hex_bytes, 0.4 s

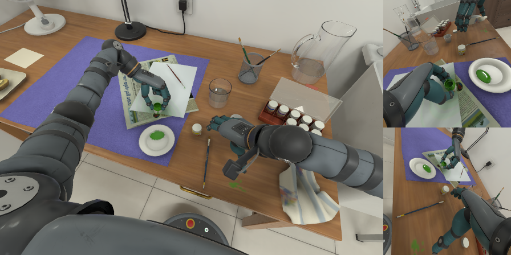R 96 454 210, 0 100 0, -52 0 86, 96, tips 15 -30 113, 21 123 113, 4 123 114, -13 124 111, -28 118 91. L -125 499 400, 4 94 -35, -100 1 -9, 22, tips 15 -28 124, 24 -66 126, 6 -63 126, -10 -42 59, -22 -40 53. Camera 1281, 0 85 52, 100 0 0

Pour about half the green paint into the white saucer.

80080080080080080000080080080080080080080080080080080080080080080079180282C800800800ECC800800800800800800800800800800800800800800800
